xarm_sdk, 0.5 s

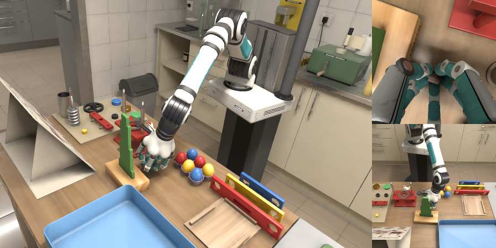R 664 228 32, 17 -29 -94, -85 44 -29, 16, tips 0 -16 146, 14 -4 147, 10 13 146, -8 12 146, -16 -4 146. Base. Camera 1022 882 657, -52 -68 -52, -83 56 9
arm.set_servo_cartesian([663.9, 227.7, 32.2, -162.7, -10.1, -120.3])
arm.set_gripper_position(85)
arm.move_thumb(0.0, -16.4, 145.9)
arm.move_index(14.3, -4.2, 146.8)
arm.move_middle(9.6, 13.1, 146.4)
arm.move_ring(-8.4, 12.3, 146.4)
arm.move_little(-15.8, -4.4, 146.3)
base.move(0.0, 0.0, 0.0)

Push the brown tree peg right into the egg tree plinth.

arm.set_servo_cartesian([670.2, 228.4, 32.4, -162.8, -9.8, -120.2])
arm.set_gripper_position(8)
arm.move_thumb(0.0, -14.4, 144.9)
arm.move_index(11.3, -3.2, 145.8)
arm.move_middle(6.6, 10.1, 144.4)
arm.move_ring(-6.4, 10.3, 145.4)
arm.move_little(-12.8, -3.4, 145.3)
